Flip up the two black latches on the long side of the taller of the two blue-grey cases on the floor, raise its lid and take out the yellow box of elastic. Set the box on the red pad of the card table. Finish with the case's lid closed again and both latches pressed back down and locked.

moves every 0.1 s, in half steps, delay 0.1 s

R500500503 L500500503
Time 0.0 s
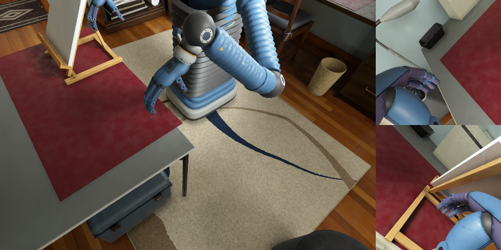C554 R411642501500600500420500440116t515473639i523611642m506611642r489611637e366610620 L488632372500600500580500560116t515527639i523389642m506389642r489388637e593660420

Li499500500m500502500
Li497500500m499521499r500512501
Li495500500m499554482r499550491
Li494500500m500568458r500573464
Li495500500m501551443r502562437
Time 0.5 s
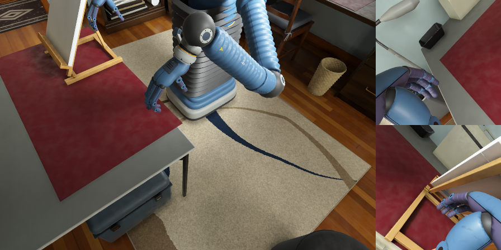C554 R411642501500600500420500440116t515473639i523611642m506611642r489611637e366610620 L488632372500600500580500560096t515527639i518389642m505443624r489439627e593660420

Lr502530444
hold
Lm500501494r501500491
Lt500499500i500501500
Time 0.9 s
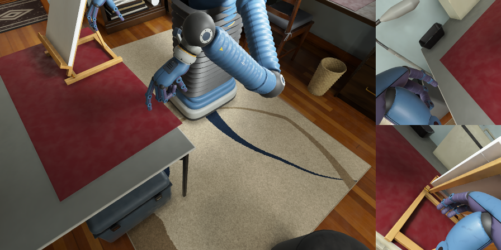C554 R411642501500600500420500440116t515473639i523611642m506611642r489611637e366610620 L488632372500600500580500560085t515527639i515389642m506466582r491469571e593660420

R520506508499494499500t500503501i500496500m500496500r500496500 L518512519500494503500t500496502i500504500
R552516514497486500500t500506502i500493500m500493500r500493500 L545532543500486506500t500493502i500508500
R573520520497480500500t500509502i500490500m500490500r500490500 L564546561502480507500t500490502i500510500
R578520522499476499500t500510501i500490500m500489500r500489500e501514493 L568548565503478508500t500489501i500510500e565556553
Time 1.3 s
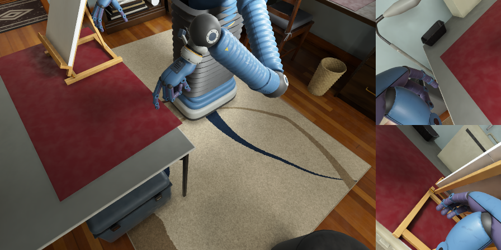C554 R420644503500600499425499434110t515479641i523604642m506604642r489605637e366613619 L496638380496600501574502567075t515521640i515397642m506466581r491468571e603666426

R573520520497476497500t500509503i500489500m500489500r500489500e501512493 L567548566503480508500t500491503i500510500e555562561
R573522520497478497500t500509501i500489500m500489500r500489500e504514490 L566550565503480506500t500489501i500510500e550566567
R575522522497478497500t500512501i500489500m500489500r500490500e503516484 L566550565503478506500t500489501i500511500e546566571
R576522520497478497500t500513500i500489500m500489500r500489500e505518483 L566550565505478507500t500489499i500511500e541568577
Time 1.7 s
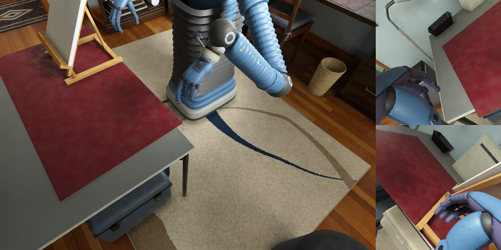C554 R436648507502600497438499422083t515492643i523590642m506590642r490590637e366615617 L510648393490599501563505578053t515506644i515410642m506466580r491468571e615681441

R576524520497478497500t500505499i500489500m500489500r500489500e505520480 L567550566505478507500t500494499i500511500
R575520519497478500500t500503500i500489500m500489500r500489500 L565548565502480507500i500511500
R556516516499482499500t500503498i500489500m500489500r500489500 L565550565502480507500t500495498i500511500
R526508510t500506499i500495500m500495500r500495500 L565552565505478507500t500495500i500505500
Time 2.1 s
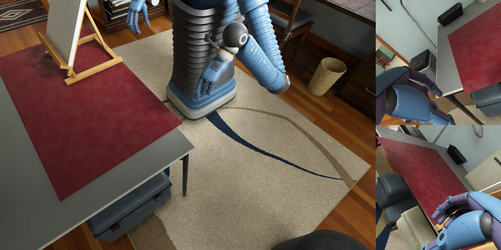C554 R451652510503600496450498413063t515498643i523576642m506576642r490577637e368619613 L524658406483599501550507587040t515500643i515424642m506466580r491468571e624696462

Rt500506500i500495500m500495500r500495500 L549538550504484504500t500493501i500504500
Rt500507501i500498500 L524518524
Rt500510501 Lt500495501
Rt500505501 Lt499495500
